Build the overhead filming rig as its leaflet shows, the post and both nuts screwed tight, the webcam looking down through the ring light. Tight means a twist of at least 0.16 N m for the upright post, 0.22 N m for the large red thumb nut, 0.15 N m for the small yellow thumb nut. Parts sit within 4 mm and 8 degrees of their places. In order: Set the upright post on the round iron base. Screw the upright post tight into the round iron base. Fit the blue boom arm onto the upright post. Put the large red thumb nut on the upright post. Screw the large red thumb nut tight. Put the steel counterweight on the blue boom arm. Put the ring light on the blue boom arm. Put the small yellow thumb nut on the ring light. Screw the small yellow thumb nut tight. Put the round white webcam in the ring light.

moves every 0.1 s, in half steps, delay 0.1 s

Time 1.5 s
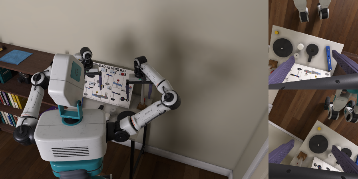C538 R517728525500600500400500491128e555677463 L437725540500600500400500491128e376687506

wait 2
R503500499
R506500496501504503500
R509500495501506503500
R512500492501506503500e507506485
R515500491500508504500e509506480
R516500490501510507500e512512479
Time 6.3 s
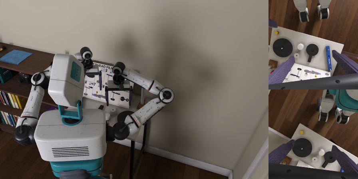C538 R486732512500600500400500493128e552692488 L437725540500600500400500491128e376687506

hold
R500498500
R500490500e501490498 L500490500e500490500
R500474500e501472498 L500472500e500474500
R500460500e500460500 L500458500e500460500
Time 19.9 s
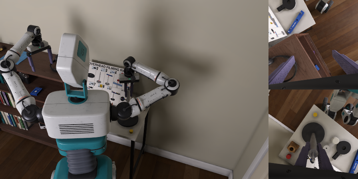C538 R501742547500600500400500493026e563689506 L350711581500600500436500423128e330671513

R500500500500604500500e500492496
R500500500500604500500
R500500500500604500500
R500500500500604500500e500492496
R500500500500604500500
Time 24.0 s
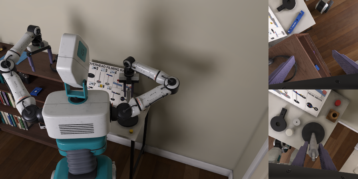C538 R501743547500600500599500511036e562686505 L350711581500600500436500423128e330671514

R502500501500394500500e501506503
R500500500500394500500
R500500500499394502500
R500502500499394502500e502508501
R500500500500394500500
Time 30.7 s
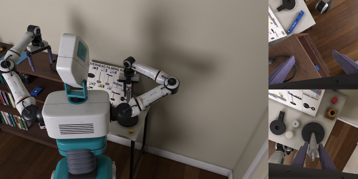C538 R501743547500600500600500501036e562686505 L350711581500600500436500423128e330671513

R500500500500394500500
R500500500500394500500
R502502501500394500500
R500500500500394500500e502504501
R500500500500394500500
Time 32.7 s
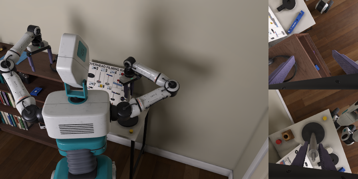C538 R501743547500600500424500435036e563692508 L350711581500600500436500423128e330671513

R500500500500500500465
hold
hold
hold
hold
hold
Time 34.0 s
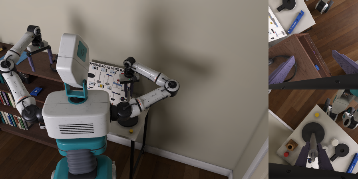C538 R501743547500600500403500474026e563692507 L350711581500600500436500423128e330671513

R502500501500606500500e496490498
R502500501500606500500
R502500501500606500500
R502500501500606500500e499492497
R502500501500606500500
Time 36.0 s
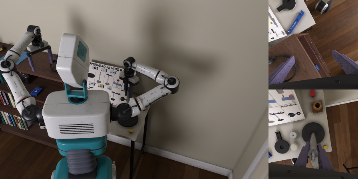C538 R501743547500600500572500431026e562684504 L350711581500600500436500423128e330671513

R500500500500606500500
R500500500500606500500
R500500500500600500510
R500500500500562500500e497490497
hold
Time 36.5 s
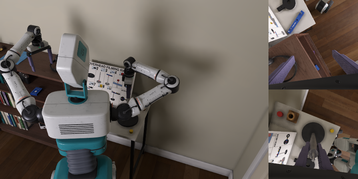C538 R501743547500600500490500401026e562682503 L350711581500600500436500423128e330671513

R500500500500502500500
R500500500
hold
hold
R500500500500456500500
R500500500500410500500
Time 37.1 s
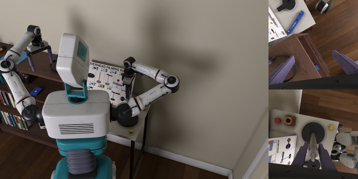C538 R501743547500600500476500403036e562681503 L350711581500600500436500423128e330671513

R500500500500394500500
R500500500500394500500e501506503
R500500500502394501500
R500500500502394501500
R500500500500394500500e501506503
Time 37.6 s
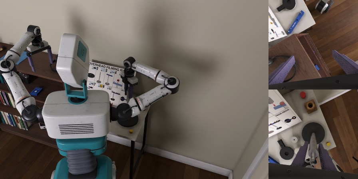C538 R501743547500600500569500428036e562684504 L350711581500600500436500423128e330671513

R500500500501394498500
R500500500500394500500
R500500500500394500500e501506503
R502500501500394500500
R500500500500394500500
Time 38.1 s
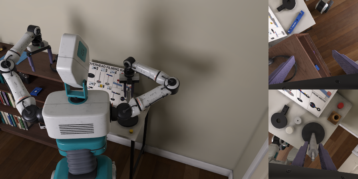C538 R501743547500600500598500521036e562686505 L350711581500600500436500423128e330671514

R500500500500394500500e501506503
R500500500500394500500
R500500500500394500500
R500502500500394500500e502506501
R500500500500394500500
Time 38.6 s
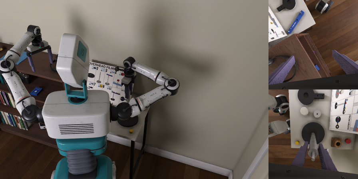C538 R501743547500600500534500594036e563688506 L350711581500600500436500423128e330671513

R500500500500394500500
R500500500500394500500e502506501
R500500500500394500500
R500500500500394500500
R500500500500394500500e499502502
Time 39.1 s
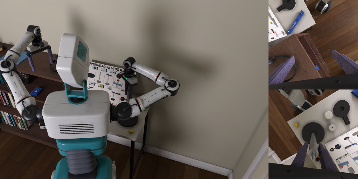C538 R501743547500600500437500578036e563690507 L350711581500600500436500423128e330671513

R500500500500394500500
R500500500500394500500
R500500500501394498500
R500500500501394498500e498502504
R500500500500394500500
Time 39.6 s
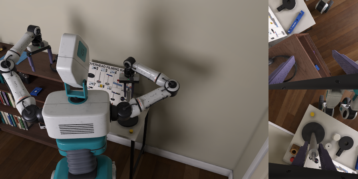C538 R501743547500600501401500488036e563692507 L350711581500600500436500423128e330671514

R500500500500400500500
R500500500500438500500
R500500500
hold
R500500500500500500464
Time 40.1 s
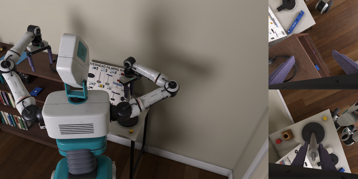C538 R501743547499600500424500435036e563693508 L350711581500600500436500423128e330671514

hold
hold
hold
hold
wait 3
R500500500500546500500e500490496
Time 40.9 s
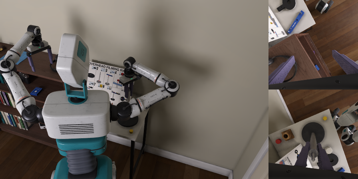C538 R501743547499600500424500435026e563693508 L350711581500600500436500423128e330671514

R500500500500592500500
R500500500500604500500
R502500501498604499500
R502500501498606499500e498492499
R502500501500608500500
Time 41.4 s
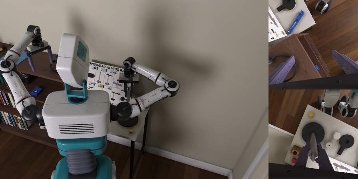C538 R501743547500600500401500514026e563692507 L350711581500600500436500423128e330671513

R502500501500606500500
R502500501500606500500e499492497
R502500501500606500500
R502500501500606500500
R502500501499608502500e500494496
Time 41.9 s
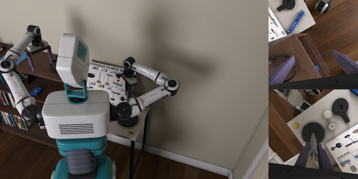C538 R501743547500600500460500592026e563690507 L350711581500600500436500423128e330671514

R502500501499608502500
R502500501499606502500
R502500501500606500500e501490494
R500500500500606500500
R500500500500606500500
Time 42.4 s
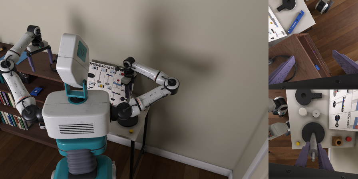C538 R501743547500600500557500582026e562688506 L350711581500600500436500423128e330671514

R503500499502606501500
R503500499502606501500e501492492
R500500500502606501500
R500500500502606501500
R500500500502608501500e501494492
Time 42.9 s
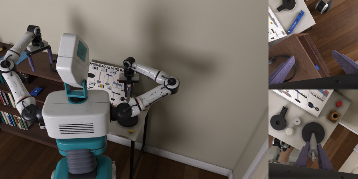C538 R501743547500600500600500495026e562686505 L350711581500600500436500423128e330671513

R500500500500608500500
R500500500500606500500
R500500500500606500500e501492494
R500500500500606500500
R500500500500606500500
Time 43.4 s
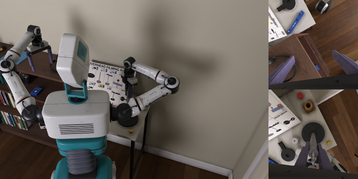C538 R501743547500600500547500412026e562684504 L350711581500600500436500423128e330671514

R500500500500606500500e498488495
R500500500500598500510
R500500500500562500500
hold
hold
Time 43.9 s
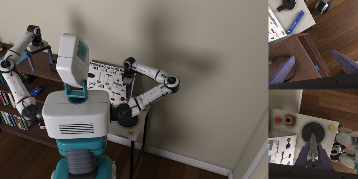C538 R501743547500600500473500404027e562682503 L350711581500600500436500423128e330671513

hold
hold
R500500500500458500500
R500500500501414498500
R502500501501400498500e501504503
R500500500500400500500
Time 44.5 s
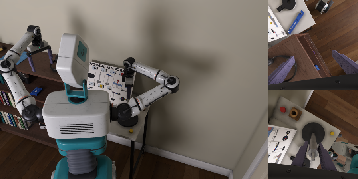C538 R501743547500600500513500401036e562683504 L350711581500600500436500423128e330671513

R500500500500400500500
R500502500500400500500
R500500500500400500500e502506501
R500500500500400500500
R500500500500400500500
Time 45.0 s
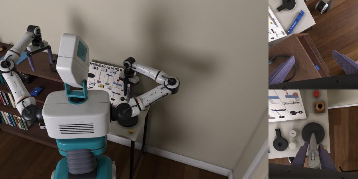C538 R501743547500600500589500454036e562685504 L350711581500600500436500423128e330671513

R500500500500400500500e499502502
R500500500500400500500
R500500500500398500500
R500500500500398500500
R500500500500400500500
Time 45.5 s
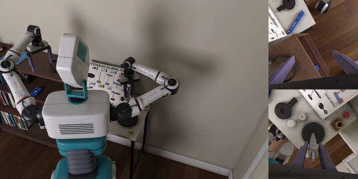C538 R501743547500600500588500547036e562687505 L350711581500600500436500423128e330671513

R500500500500400500500e500502500
R500500500500400500500
R500500500500400500500
R500500500500400500500
R500500500500400500500e502504501
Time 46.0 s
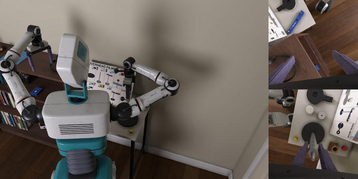C538 R501743547500600500521500598036e563689506 L350711581500600500436500423128e330671514

R500500500498406499500
R500500500500442500500
hold
R500500500500498500500
R500500500500500500464
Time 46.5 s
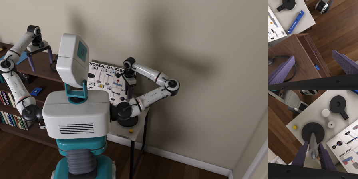C538 R501743547500600500459500591036e563690506 L350711581500600500436500423128e330671514

hold
hold
hold
hold
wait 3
R500500500500542500500
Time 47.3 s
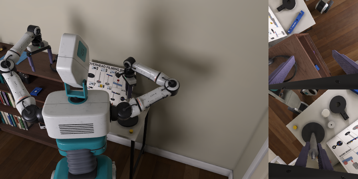C538 R501743547500600500459500591026e563690507 L350711581500600500436500423128e330671513

R500500500500582500500e499492497
R500500500500596500500
R500500500500596500500
R500500500500596500500e500492496
R500500500500598500500
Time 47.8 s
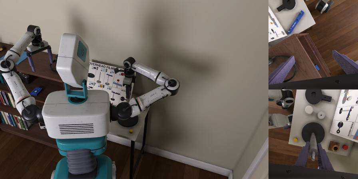C538 R501743547500600500534500594026e563689506 L350711581500600500436500423128e330671513

R500500500500598500500
R500500500500596500500
R500500500500596500500e500490496
R500500500500598500500
R500500500500598500500
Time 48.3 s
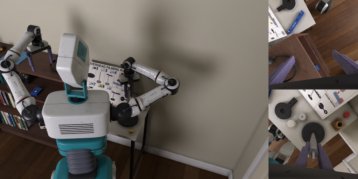C538 R501743547500600500596500529026e562687505 L350711581500600500436500423128e330671514

R502500501500596500500
R502500501500596500500e498490495
R502500501500596500500
R502500501500592500500
R502500501500584500500
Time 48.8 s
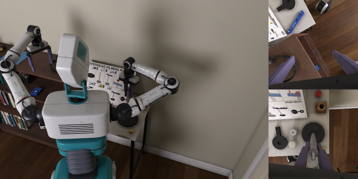C538 R501743547500600500582500443025e562685505 L350711581500600500436500423128e330671513

R500500500500570500500e500492496
R500500500500558500500
R500500500500544500500
R500500500500534500500
R500500500500520500500
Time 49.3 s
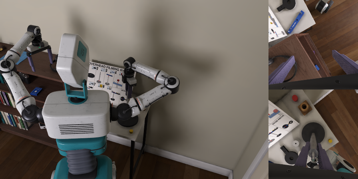C538 R501743547500600500541500409026e562684504 L350711581500600500436500423128e330671514

R500500500500508500500
hold
hold
R500500500500504500514
hold
R500500500500502500500
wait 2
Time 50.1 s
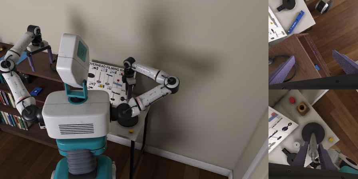C538 R501743547500600500536500407040e562684504 L350711581500600500436500423128e330671514

hold
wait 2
R500476500
R500452500
R500438500
R498434499500500500513e489470495
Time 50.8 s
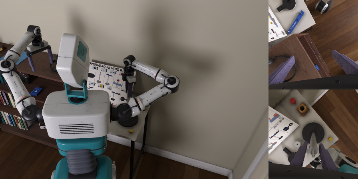C538 R501738547500600500536500407040e561682504 L350711581500600500436500423128e330671514

R494444495500494500500
R484454491500484500500
R465460484498464499500
R445462480500446500500
R433472483500432500500
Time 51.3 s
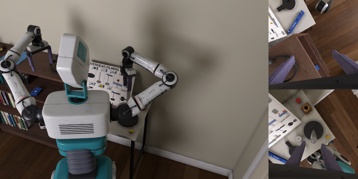C538 R498724546500600500544500410053e557674505 L350711581500600500436500423128e330671514

R427486491500424500500e456466535
R427502502500420500500e453472540
R428512509499420502500
R431522517499420502500
R434530525499420502500
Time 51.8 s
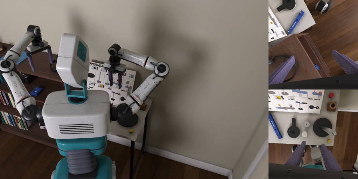C538 R477721544500600500594500467053e545667515 L350711581500600500436500423128e330671513

R434536529502420501500
R436538530502420501500e449512549
R437540533499420502500e448516547
R439544534499420502500
R439546534501420503500
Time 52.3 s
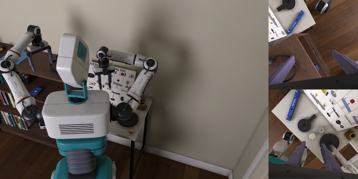C538 R459730551501600499591500542053e530670530 L350711581500600500436500423128e330671513

R439546534502420501500
R441546533502420501500
R440546530501420503500
R443544525501420503500e448528527
R446542522502420501500
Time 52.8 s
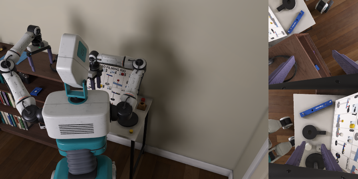C538 R444742560501600499543500590053e515679542 L350711581500600500436500423128e330671513

R447538520502420501500
R449536516502420501500
R450534515502420501500
R450532513499420502500
R452532514499420502500
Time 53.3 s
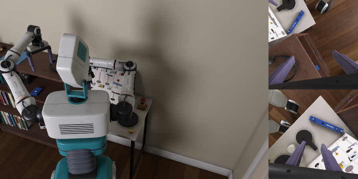C538 R427754565501600500460500592053e500688548 L350711581500600500436500423128e330671514

R454534514502420501500
R453540512502420501500
R453546512502420501500
R457556513502424501500
R459568512502430501500
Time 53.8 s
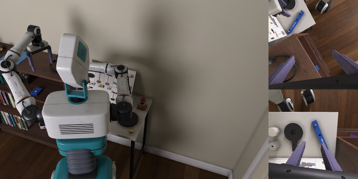C538 R414765569500600500408500538053e487697550 L350711581500600500436500423128e330671513

R467582509500442500500
R474590508500458500500
R487578505502476501500
R495556502501490503500
R497528501
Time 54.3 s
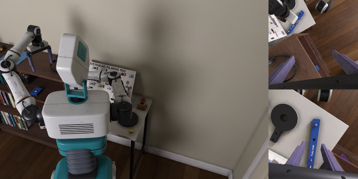C538 R406786571501600500400501491053e477709549 L350711581500600500436500423128e330671513

R500508500
R500500500
hold
R500502500
R500514500
